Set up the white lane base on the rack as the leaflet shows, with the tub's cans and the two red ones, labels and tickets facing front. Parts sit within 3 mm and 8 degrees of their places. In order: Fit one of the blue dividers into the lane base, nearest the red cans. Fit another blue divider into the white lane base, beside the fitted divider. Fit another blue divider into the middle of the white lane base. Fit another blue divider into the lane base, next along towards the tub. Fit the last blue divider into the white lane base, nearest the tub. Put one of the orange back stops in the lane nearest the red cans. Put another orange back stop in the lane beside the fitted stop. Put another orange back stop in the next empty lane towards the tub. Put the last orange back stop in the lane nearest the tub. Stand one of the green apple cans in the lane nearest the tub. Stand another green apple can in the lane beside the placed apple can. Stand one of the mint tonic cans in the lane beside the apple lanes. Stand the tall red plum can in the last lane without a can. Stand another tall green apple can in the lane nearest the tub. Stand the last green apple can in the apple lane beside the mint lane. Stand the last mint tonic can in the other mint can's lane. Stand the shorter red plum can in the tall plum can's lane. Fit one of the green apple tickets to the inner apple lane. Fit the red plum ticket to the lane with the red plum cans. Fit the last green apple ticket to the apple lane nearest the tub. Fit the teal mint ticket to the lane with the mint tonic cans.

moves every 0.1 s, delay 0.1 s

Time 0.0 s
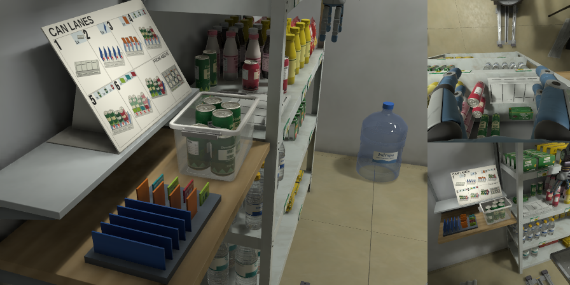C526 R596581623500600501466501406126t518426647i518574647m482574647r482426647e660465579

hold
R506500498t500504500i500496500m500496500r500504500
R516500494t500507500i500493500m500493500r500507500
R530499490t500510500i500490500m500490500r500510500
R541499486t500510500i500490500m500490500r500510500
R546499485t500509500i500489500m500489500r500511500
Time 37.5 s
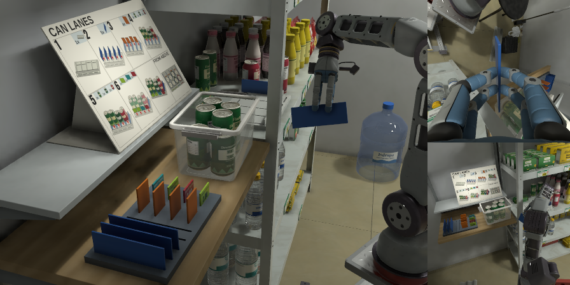C526 R577620559480579442474439426000t518493646i518507646m482507645r482492646e630570514

R480506564499502505500
R472506560500503505500
R465505556501503505500
R461504553501503505500
R458503551503504505500
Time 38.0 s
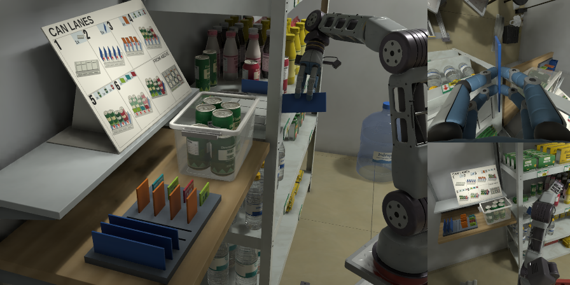C526 R567622586473576441476436428000t518493646i518507646m482507645r482492646e621575536

R456502550504505505500
R455500550506505505500
R456499550507504505500
R460499552510504504500
R465501554513505503500
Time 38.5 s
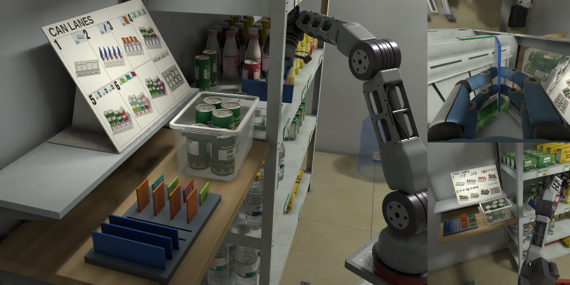C526 R545622614462578451476440423000t518493646i518507646m482507645r482492646e606591563

R478506557517505501500
R490511556519504499500
R501514546516502497500
R506514532512501497500
R506510517
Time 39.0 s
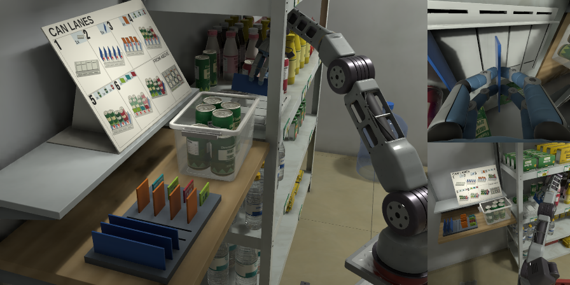C526 R538627640462589474471462412000t518493646i518507646m482507645r482492646e600604576

hold
hold
R500499500501500499500
hold
hold
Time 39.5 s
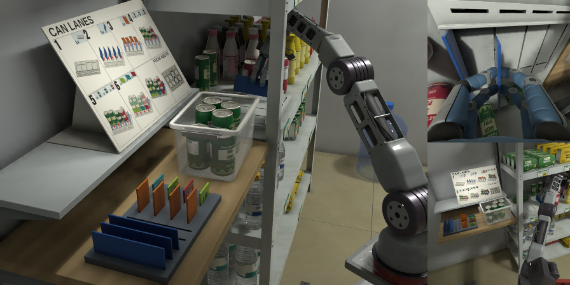C526 R540628643463590478470467411000t518493646i518507646m482507645r482492646e600604576

hold
R499503500501501500500
R499505499
R499506499501501500500m500480490
R500507500
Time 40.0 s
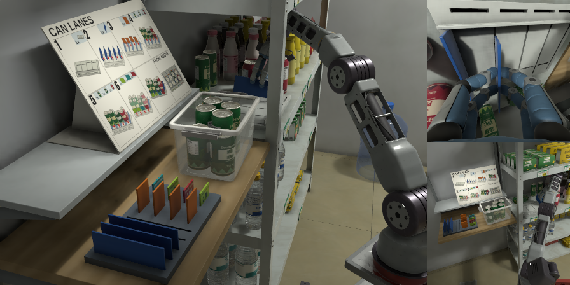C526 R539629642463591480470468410000t518493646i518507646m482507645r482492646e601602575

R501506500
R501505499
R503503497501500500500
R504502496503500499500
R504501494507500498500
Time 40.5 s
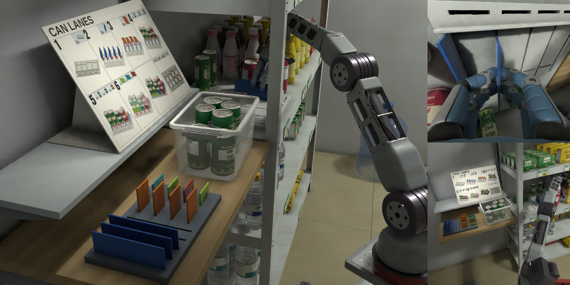C526 R540632642463591481469469410000t518493646i518507646m482507645r482492646e602600572

R503501492510500496500
R503502491511501496500
R503503492511500495500
R501504494506499495500
R498507497499498495500
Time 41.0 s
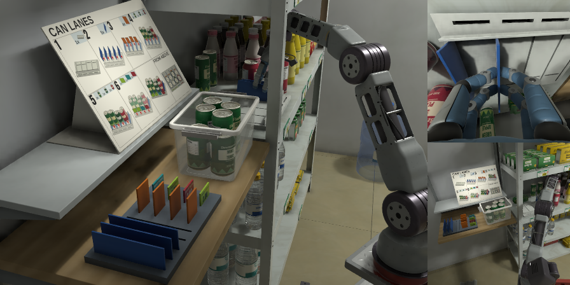C526 R541633638470595496468486406000t518492646i518506646m482507645r482492646e604589559

R497508500492497497500
R496508501488496498500
R497505501491497499500
hold
R499502499498499500500
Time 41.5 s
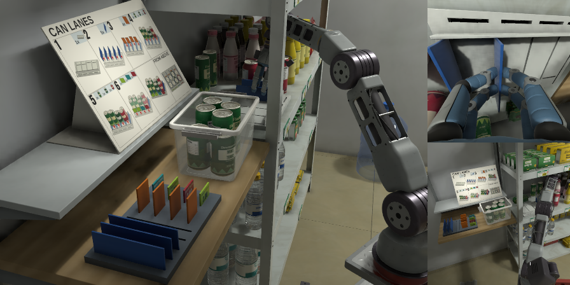C526 R540635638473595484471477407000t518493646i518507646m482507646r482492646e600596567

hold
hold
hold
Rt500508496i500488494m500489495r500512494
Rt500500501i500499500m500499500r500501500
Rt500499500i500501500m500501500r500499500
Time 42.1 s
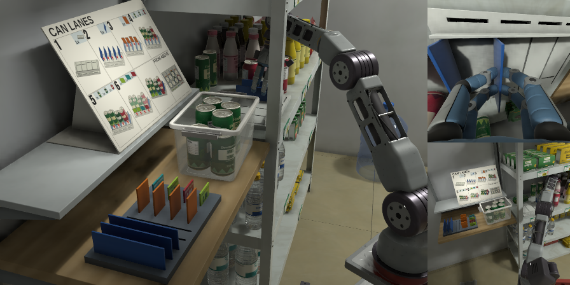C526 R540635638474595483472476407000t518492646i518508646m482508646r482492646e600597568

hold
Rt500499499i500500499m500500499r500499499
Rt500499500i500500499m500500499r500499500
Rt500496500i500503500m500503500r500496500
Rt500495500i500504500m500504500r500495500
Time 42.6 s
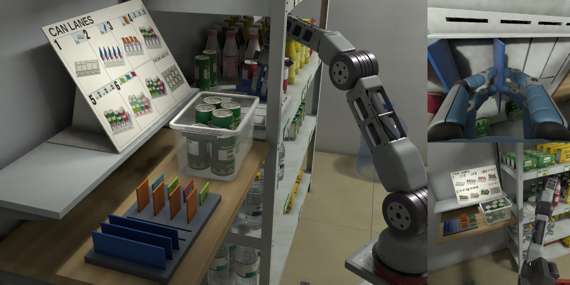C526 R540636638474595483472475407004t518490646i518510646m482510646r482490646e600597568

Rt500496500i500503500m500503500r500496500
Ri500503500m500503500
R501495500r500499501
R503486499t500500501
R508480499498500502500m500501501
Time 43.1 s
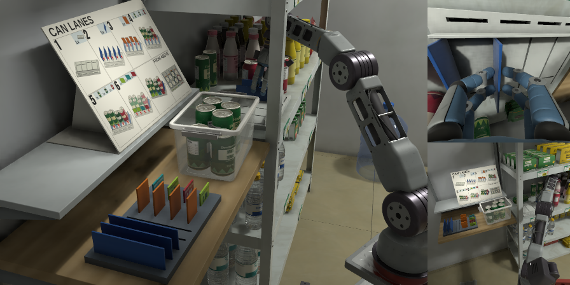C526 R541633638474595483472475407012t518486646i518514646m482514646r482486646e600597568

R516481499493500505500
R530484497486500509500
R546487492479500513500t500499500
R550486478479500513500
R540487459484500509500
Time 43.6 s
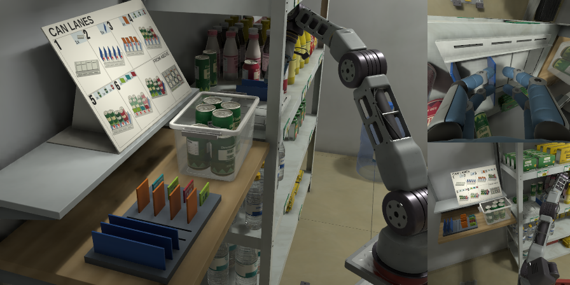C526 R556625633459583461477450417013t518485647i518514646m482515647r482486646e612595571

R525486442491499504500
R515489436496499500500
R508490434499499498500
R503490433501499496500
R501491433501499496500
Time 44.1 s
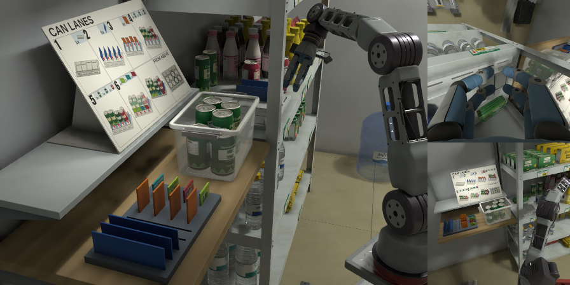C526 R564620602458579455479443420013t518485647i518514646m482515647r482486646e621577541

R498491432502499496500
R496491433502500496500
R493491433502500496500
R490493434502499496500
R486493434503499496500
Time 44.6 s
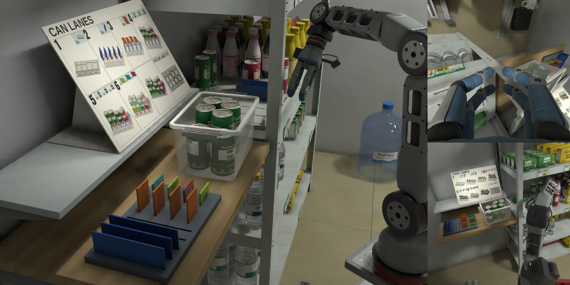C526 R561616568464583458476448418013t518485647i518514646m482515647r482486646e630570513

R482494435503499497500
R478494436503500497500
R475494437502500497500
R473494437502500498500
R471495438502499499500
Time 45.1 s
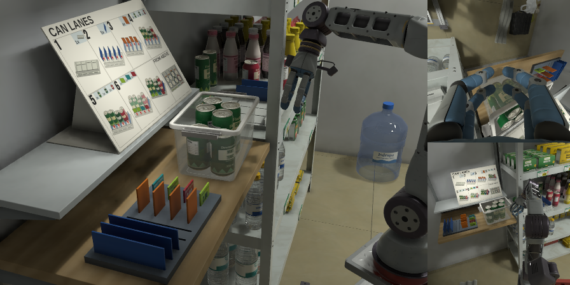C526 R551613539468587462474453416013t518485647i518514646m482515647r482486646e639570501

R470495439502499498500
R469495439502500498500
R469496439502500499500
R469497439502500499500
R467497439502500499500
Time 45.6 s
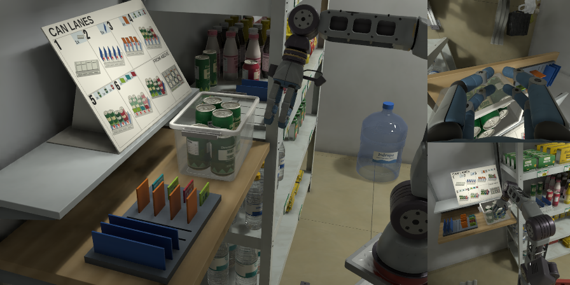C526 R534611506471590466473459413013t518485647i518514646m482515647r482486646e642570504

R465499440502500499500
R463500442502500500500
R459502444502500500500
R456503446502500500500
R454506448502500500500
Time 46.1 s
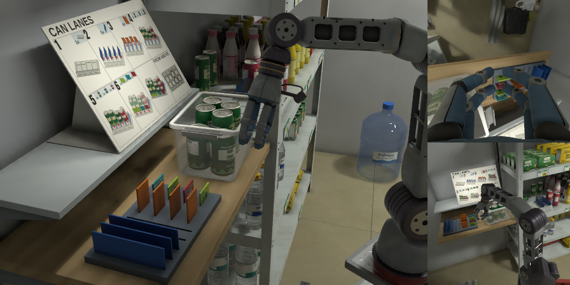C526 R517611480473592470472463411013t518485647i518514646m482515647r482486646e629570505

R452508451502500500500
R450510453502500500500
R449512455502501501500
R449514457502501501500
R448517459503500501500
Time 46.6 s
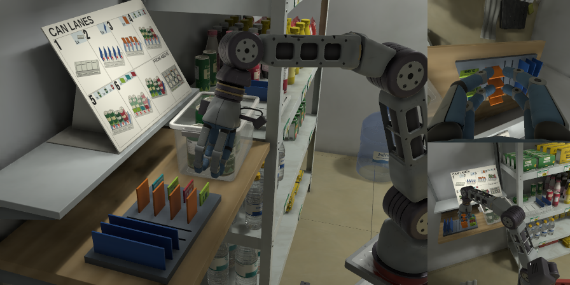C526 R493615456473593475471467410013t518485647i518514646m482515647r482486646e602575497

R448519461503500502500
R449521462502501502500
R455521468501501502500
R465519475501500502500
R479511485501500502500
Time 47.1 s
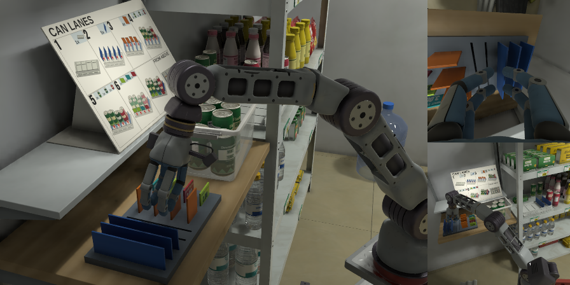C526 R468625439471594479471471409013t518485647i518514646m482515647r482486646e573592483

R490506493
hold
hold
hold
R499504501
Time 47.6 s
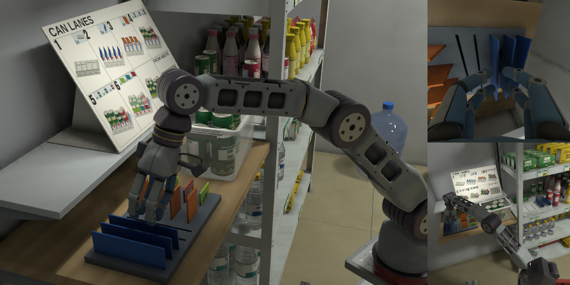C526 R464627436470593480471471409013t518485647i518514646m482515647r482486646e567598480

R498509501
R497512501
R498512501
R498513501
R498512501
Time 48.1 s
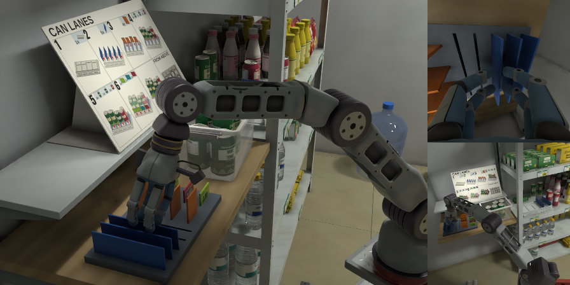C526 R463633436470593480472471409013t518485647i518514646m482515647r482486646e568597481

hold
hold
R500500500
Rt500504500i500498501m500496500r500503501
Rt500506500i500496501m500494500r500505501
Ri500496500r500505500
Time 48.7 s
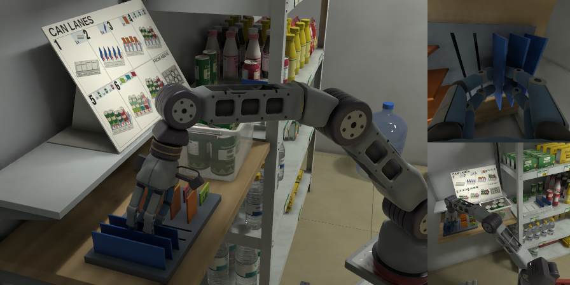C526 R463635437470593480472471409013t518485647i518514646m482514647r482486647e568597481

Rt500506500i500494500m500494500r500507500
Rt500506500i500494500m500494500r500507500
Rt500501500m500499500r500503500
Rt500504498i500494497m500492497r500507497
Rt500511494i500485492m500483491r500516491
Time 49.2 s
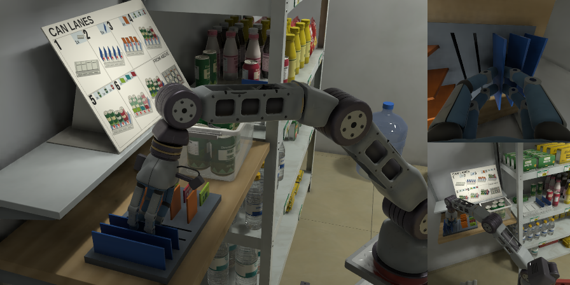C526 R463634437470593480472471409002t518492648i518510648m482510648r482492648e568597481

Rt500517491i500477487m500475486r500524486
Rt500518490i500476486m500474485r500525485
R500497500t500517491
R500491500
R500487500t500516492
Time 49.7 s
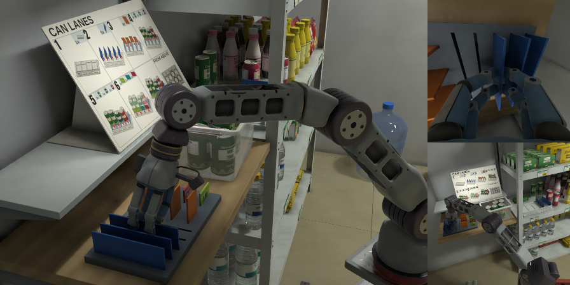C526 R463634437470593480471471409000t518493646i518508646m482508647r482493646e567597481

R500486500
R500490499
R500495500
hold
hold
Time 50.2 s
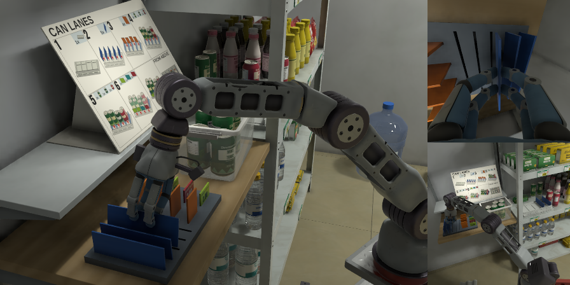C526 R463629437470593480471471409000t518493646i518507646m482507646r482493647e566598480

hold
R510491502499499499500i500478488m500476487
R522482504497498498500
R540477507494495497500
R553481509492493496500
R562482512492493495500
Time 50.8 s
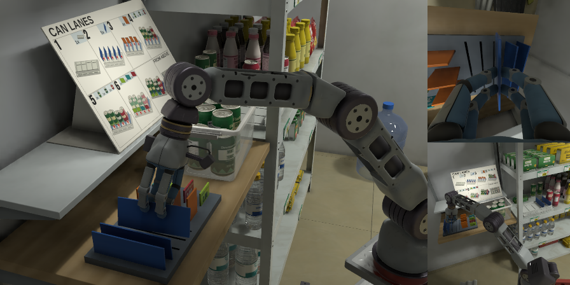C526 R471624438473593475474468409000t518493646i518507646m482507646r482493647e573592484

R563486515492494495500
R561489522492494495500
R559490529493495495500
R553493536494497496500
R549495543495498496500
